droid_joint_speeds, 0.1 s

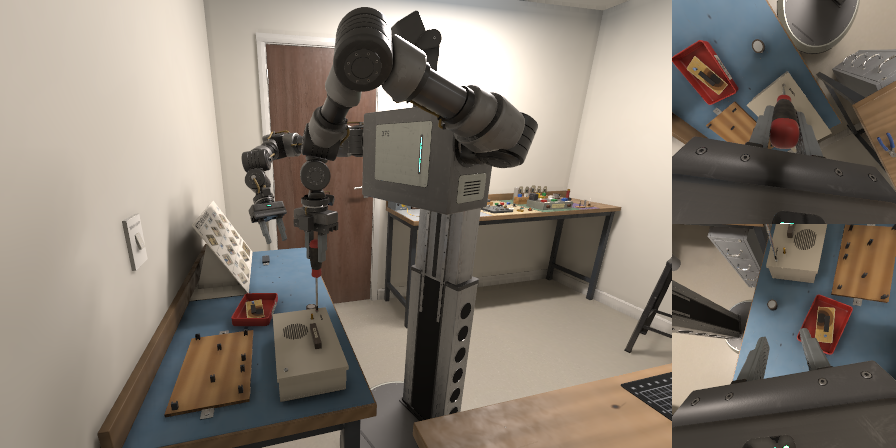R joints 86 62 -100 119 -52 13 -126, 424 -250 213, -4 57 -82, 100 7 0, 44. L joints 116 -8 -125 111 -46 11 -134, 412 -4 232, 1 0 -100, -35 94 0, 29. Torso joints 887. Base. Camera 762 638 518, -52 -81 -27, -84 54 0

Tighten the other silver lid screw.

[0.00, 0.00, 0.00, 0.01, 0.00, -0.01, 0.01, 0.60, 0.00, 0.01, 0.00, 0.01, 0.00, -0.01, 0.00, 0.99, 0.000, 0.000, 0.000, 0.00]
